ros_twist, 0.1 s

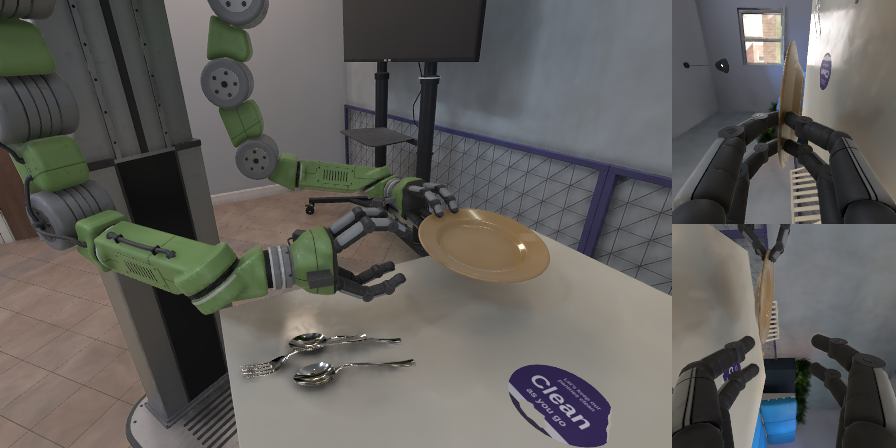R 527 48 168, 62 79 -2, 1 1 100, 63, tips 19 -40 146, 18 39 147, -18 39 146, -18 -39 147. L 518 278 136, 89 -46 2, 2 -1 -100, 0, tips 19 6 145, 18 -7 146, -18 -8 147, -18 6 146. Camera 742 -358 428, -56 71 -43, 80 60 -4

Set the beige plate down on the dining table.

right_twist: {linear: {x: -0.016, y: -0.029, z: 0.000}, angular: {x: -0.37, y: 0.29, z: 0.00}}
right_gripper: {position: 0.079}
right_thumb: {thumb_x: 0.000, thumb_y: 0.000, thumb_z: 0.000}
right_index: {index_x: 0.000, index_y: 0.000, index_z: 0.000}
right_middle: {middle_x: 0.000, middle_y: 0.000, middle_z: 0.000}
right_ring: {ring_x: 0.000, ring_y: 0.000, ring_z: 0.000}
left_twist: {linear: {x: -0.032, y: 0.046, z: -0.147}, angular: {x: 0.19, y: 0.43, z: -0.01}}
left_gripper: {position: 0.000}
left_thumb: {thumb_x: 0.000, thumb_y: 0.011, thumb_z: 0.010}
left_index: {index_x: 0.000, index_y: 0.000, index_z: 0.000}
left_middle: {middle_x: 0.000, middle_y: 0.000, middle_z: 0.000}
left_ring: {ring_x: 0.000, ring_y: 0.000, ring_z: 0.000}
